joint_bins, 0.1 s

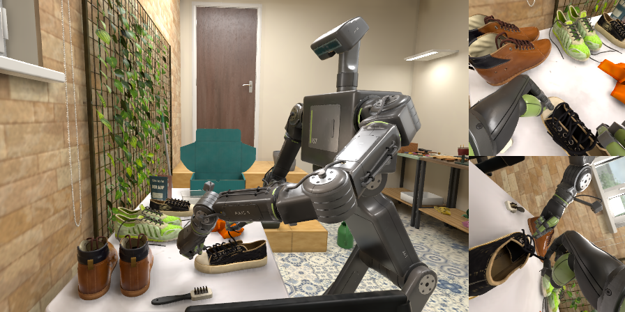R joints 12 23 -69 118 -45 -79 37, 394 -57 100, 56 -36 -74, 80 47 37, 0, tips 16 39 106, 19 52 108, 7 45 63, -11 43 56, -22 41 51. L joints 59 24 -82 72 87 -44 27, 494 -12 68, -46 -42 -78, -86 43 27, 0, tips 8 -52 121, 19 -38 120, 6 -46 63, -10 -43 56, -22 -42 51. Torso joints 452. Base. Camera 643 811 467, -29 -95 -13, -96 29 2

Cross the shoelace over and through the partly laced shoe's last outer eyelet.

128 125 122 116 110 123 143 0 128 126 129 128 129 129 128 129 128 128 128 128 128 128 128 128 125 130 119 136 121 131 0 127 145 134 125 111 136 128 128 128 128 128 128 128 128 128 129 128 128 128
